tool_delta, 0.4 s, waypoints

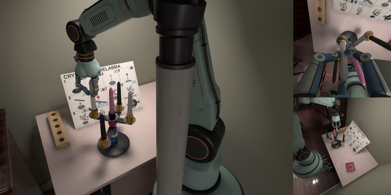R -198 454 634, 1 100 1, 98 -2 20, 11, tips 0 -11 146, 13 7 146, -13 8 146. Base. Camera 769, 4 59 80, 100 -7 0

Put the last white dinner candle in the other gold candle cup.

R500500518500500500496t500518489i475487483m524486483
